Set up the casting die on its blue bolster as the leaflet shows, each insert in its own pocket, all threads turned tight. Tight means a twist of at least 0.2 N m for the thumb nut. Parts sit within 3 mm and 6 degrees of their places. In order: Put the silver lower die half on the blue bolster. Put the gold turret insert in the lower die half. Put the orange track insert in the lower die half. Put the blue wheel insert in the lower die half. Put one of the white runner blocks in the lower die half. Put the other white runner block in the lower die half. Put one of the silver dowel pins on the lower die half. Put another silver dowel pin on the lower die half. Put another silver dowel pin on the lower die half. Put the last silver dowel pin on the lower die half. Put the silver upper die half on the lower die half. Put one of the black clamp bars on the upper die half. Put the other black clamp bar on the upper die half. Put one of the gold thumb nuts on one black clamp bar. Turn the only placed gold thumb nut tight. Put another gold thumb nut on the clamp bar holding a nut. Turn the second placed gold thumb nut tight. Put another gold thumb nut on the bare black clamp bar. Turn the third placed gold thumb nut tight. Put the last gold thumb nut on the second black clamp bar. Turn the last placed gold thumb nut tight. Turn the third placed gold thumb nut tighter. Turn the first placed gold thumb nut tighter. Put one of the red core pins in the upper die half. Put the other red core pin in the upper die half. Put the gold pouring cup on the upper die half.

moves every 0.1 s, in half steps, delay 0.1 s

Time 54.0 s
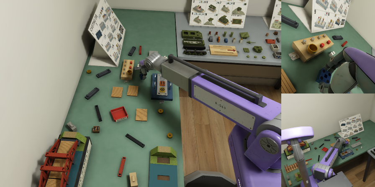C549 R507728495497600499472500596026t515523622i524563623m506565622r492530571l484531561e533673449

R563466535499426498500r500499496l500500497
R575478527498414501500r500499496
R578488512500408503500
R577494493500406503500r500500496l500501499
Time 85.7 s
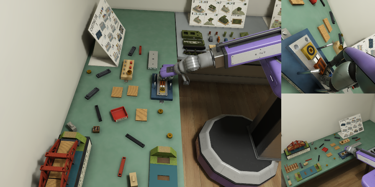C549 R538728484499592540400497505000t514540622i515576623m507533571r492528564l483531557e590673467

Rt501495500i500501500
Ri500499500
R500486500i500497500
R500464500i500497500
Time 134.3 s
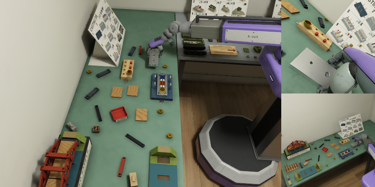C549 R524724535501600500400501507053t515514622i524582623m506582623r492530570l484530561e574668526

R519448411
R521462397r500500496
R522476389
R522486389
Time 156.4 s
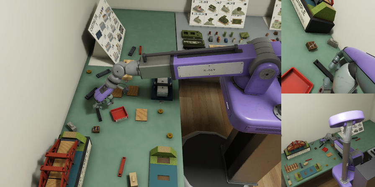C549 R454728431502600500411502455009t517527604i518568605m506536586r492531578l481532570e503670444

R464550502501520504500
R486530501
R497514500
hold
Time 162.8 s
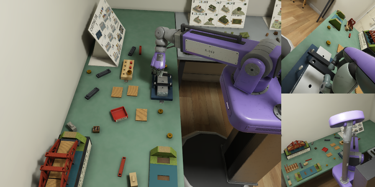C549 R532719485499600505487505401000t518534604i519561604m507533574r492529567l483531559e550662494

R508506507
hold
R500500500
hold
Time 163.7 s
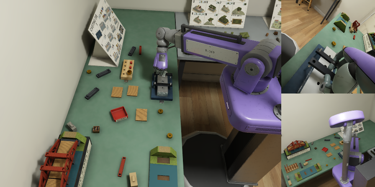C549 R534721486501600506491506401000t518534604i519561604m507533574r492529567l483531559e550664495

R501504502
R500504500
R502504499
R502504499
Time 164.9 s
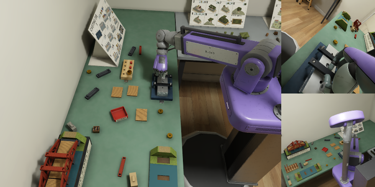C549 R534725487500600506491506401000t518534604i519561604m507533574r492529567l483531559e551666495

R500510500
R502506499
hold
hold
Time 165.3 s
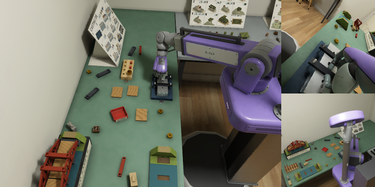C549 R534727486500600506491506401000t518534604i519561604m507533574r492529567l483531559e550668495

hold
R500500500t499501499i500498499m500500499
Rt499500500i500500501m500500501r500500501l501500500
Rt500499500i500501500m500500501r500500501l500500501
Rm500500501r500500499l500500501
Rt501498500i500501500r500500499l499500500
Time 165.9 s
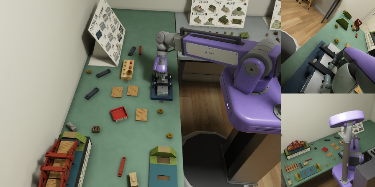C549 R534727486500600506491506401000t518534604i519562605m507533574r492529568l483531559e551668495

Ri500501500m500500499l500500499
Rt500494500i499505500m500500501r499500500l501500500
Ri499505500m500501506r500500503l500500506
Rt499497500m500502508r499501507l500501505
Rm500502507l500500505
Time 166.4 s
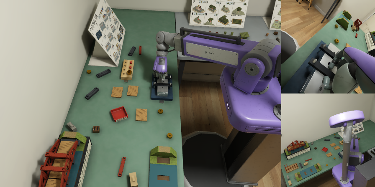C549 R534727486500600506491506401004t518529604i518565605m507533575r492529567l483531559e551668495

R501490502m500503507r499502506
R501476502m500501503r500501503l500500502
R500462500m499501503r500501503l499501506
R500454500m499501502
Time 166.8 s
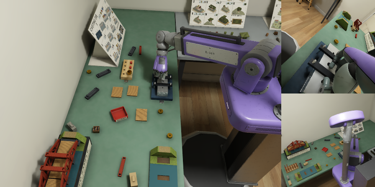C549 R534725487500600506491506401009t517528604i518568605m507535585r491531576l483531565e551667495

R502460499
Rl500501502
R500492500
hold
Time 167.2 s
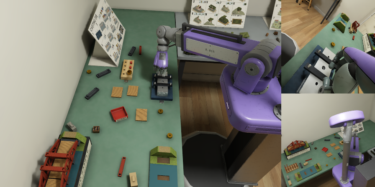C549 R534718487500600506491506401009t517528604i518568605m506536586r491531578l482532570e551661494

hold
Ri500500501
R502500499t501497503i499504505m500502503
Rt502488512i499515513m499510519
Rt501476516i502526514m499536533
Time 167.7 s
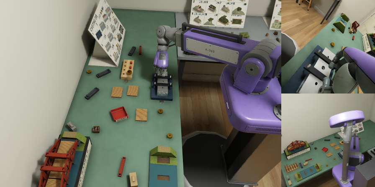C549 R534718487500600506491506401010t517527605i518569606m506537587r491531578l481532570e551661495

Rt499471514i504529508m499557532
Rt497474507i506521502m501556518
Ri505510499
Rt498492499i503504499m502517499
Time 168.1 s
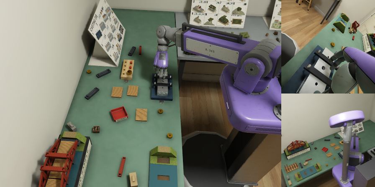C549 R534718486500600506491506401081t517498622i521600620m505588624r491531578l481532570e551661494

Rt498497500
R497500502500502500500t499501500i501499501m500499500
R481500504500514500500t500505500i500496502m500493500
R459500508499528498500t500509500i500492503m500490500
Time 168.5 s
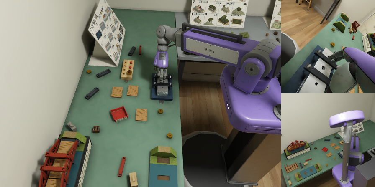C549 R534718486500600506491506401093t515490622i523604619m507604623r491531578l481532570e551661495

R432500513497546500500t500510500i500491503m500489500
R409502518498562501500t500511500i500490502m500489500
R385502523500578503500t500511500i500490502m500488500
R370502526500588503500t500511500i500489501m500488500
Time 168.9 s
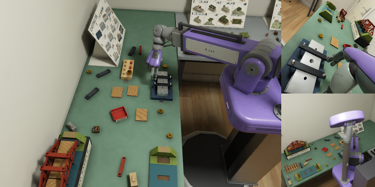C549 R525719488502600505470506405079t515500622i524595622m506593623r491531578l481532570e546662497

R361502528500594503500t500509500i500489501m500489500
R357502529499598506500t500507500i500489500m500489500
R356500527499598506500t500505500i500491500m500495500
R359500527502598506500t500505500m500496500
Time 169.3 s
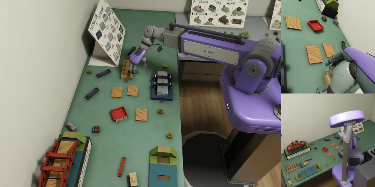C549 R496720494505600502417506445050t515513622i524580623m506577623r491531578l481532570e534663496

R357500529502598506500t500507500i500496500
R356500527502598506500t500499499i500496499m500497499l501500500
R357500526504598505500t500503499i500495499m500495499r500499496l501500497
R357502526505598506500t500499500i500500499m500500501r500501500l501500500
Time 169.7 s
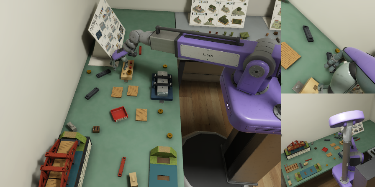C549 R472720499505600499400505499039t515519622i524574623m506574623r491531578l481532570e516664490

R357506526505598506500t500501500i500502500m500501500r500500501
R360512526506594505500t500503500
R373520524505586504500t500504499i500500501m500499499r500500499
R394530518505572504500t500501500i500501500m500501500r500500499
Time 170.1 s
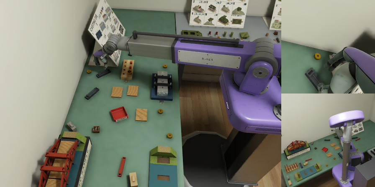C549 R441722505502600498425503566038t515519622i524573622m506572623r491531578l482532570e487666482

R425538513504552502500t500502500m500499500
R457540509504532502500t499500501i500501500m500501501
R482528503i500499500
Ri500499500
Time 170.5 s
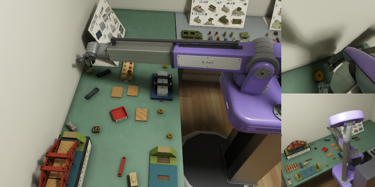C549 R426728508501600499453501588036t516522622i524574623m506572622r491531578l482532570e464673478

hold
R501498502
hold
R501504502500502500500
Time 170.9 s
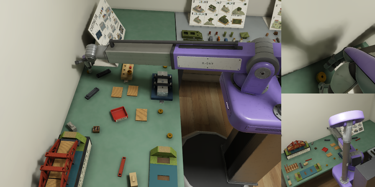C549 R424731508500600500456500590036t515522622i524573623m506573623r491531578l482532570e463675477

R500516500
R500522500
R500520500
R503512500
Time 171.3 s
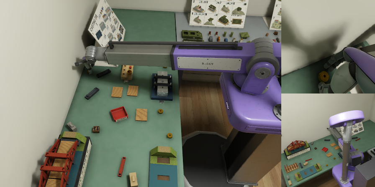C549 R424734508500600500457500590036t515522622i524573623m506573623r491531578l482532570e463678478

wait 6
R502496499
hold
hold
hold
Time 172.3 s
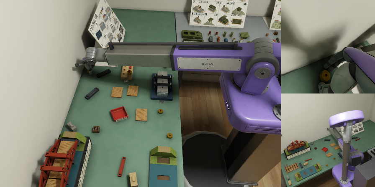C549 R424735508500600500457500590036t515522622i524573623m506573623r491531578l482532570e463679477

Rt500505500i500499501m500495500
Rt500506500i500497501m500494500
Rt500506500i500496500m500494500
Rt500506500i500493500m500494500
Rt500505500i500491499m500494500
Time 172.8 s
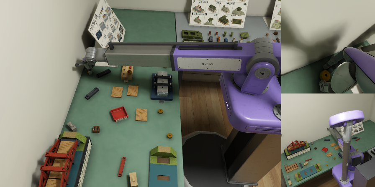C549 R424735508500600500457500590026t515527622i524569623m506567623r491531578l482532570e463679477

Rt500505499m500494499
Rt500500499i500493499m500499499
Rt501506498i500498500m500497499
Rt501512496i499497499m500496498r500499497l501500498
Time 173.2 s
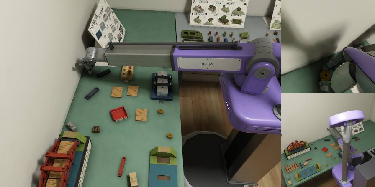C549 R424735508500600500457500590020t515528623i524563623m506563623r491531578l482532570e463679477

Rt502514496i499497499m500495498r500499496l501499496
R501490502t501511497r500499496l502499496
R503480500i499494499r500499496l502499496
R505468496500492500500r500499496l502500496
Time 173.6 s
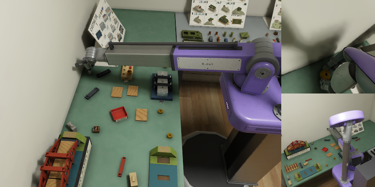C549 R424735508500600500457500590018t515531622i524564623m507563623r492531575l483531566e463679477

R507456490500480500500r500499496l501499496
R514454482500462500500r500499496l501499496
R520458473500444500500r500499496l500500497
R527468465500426500500t501511497m499494498r500499496
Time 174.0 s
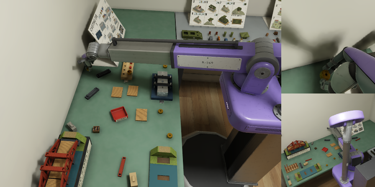C549 R425727506500600500442500581018t515530622i524564623m507563623r492529571l484530561e467673477

R531478457500414500500t501512496i499493498r500499496l500500498
R533484453498404501500r500499496l500500498
R534490452498402501500r500500496
R534494452498402501500l500501499
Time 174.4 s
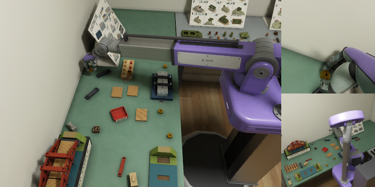C549 R430723498501600501410501543018t515531622i524564623m506563623r492528567l483530558e480668481

R534496452497400500500
R532498452497402500500
R533498453496402501500i499493499r500500497
R530498456496410501500
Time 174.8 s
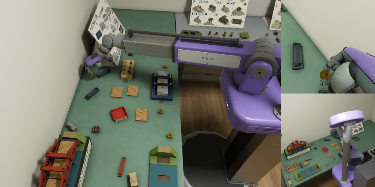C549 R437723488501600502405501470018t515531622i524564623m506563623r492528565l483531557e485667488

R526498461497422500500
R522498469497434500500
R518498474497448500500
R513498483498464497500
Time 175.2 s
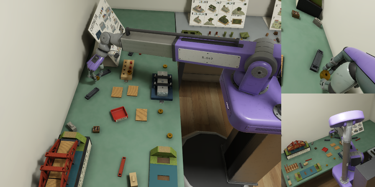C549 R442723481499600501431500428018t515530622i524564623m506563623r492528564l483531556e482668492

R508498491499482498500
R503498498499494498500
hold
hold
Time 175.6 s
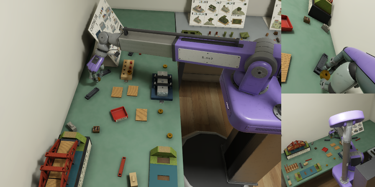C549 R443723479500600500440500420018t515530622i524564623m506563623r492528564l483531556e479668493

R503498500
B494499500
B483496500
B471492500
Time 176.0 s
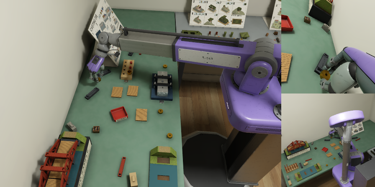C549 R444723479501600500440500420018t515530622i524564623m506563623r492528564l483531556e480668493

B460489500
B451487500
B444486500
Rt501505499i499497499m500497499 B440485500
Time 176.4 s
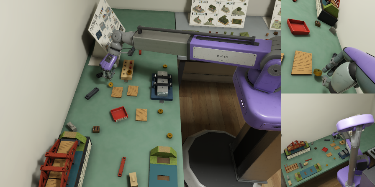C549 R460723482500600500440500420004t516539619i523559622m506558621r492528564l483531556e497668496

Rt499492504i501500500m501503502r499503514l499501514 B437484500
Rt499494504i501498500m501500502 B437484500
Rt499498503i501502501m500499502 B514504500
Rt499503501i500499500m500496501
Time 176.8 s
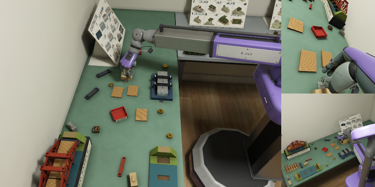C549 R490722488500600500440500420006t515536622i524556622m507558623r492531576l482531568e523668501

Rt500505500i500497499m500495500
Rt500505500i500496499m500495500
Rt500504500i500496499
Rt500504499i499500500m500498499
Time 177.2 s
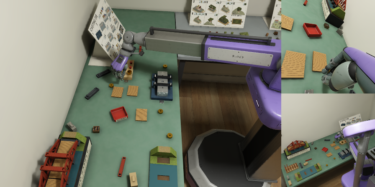C549 R476724483501600501440501420000t515541622i524554621m506553623r491531578l482532570e513669498

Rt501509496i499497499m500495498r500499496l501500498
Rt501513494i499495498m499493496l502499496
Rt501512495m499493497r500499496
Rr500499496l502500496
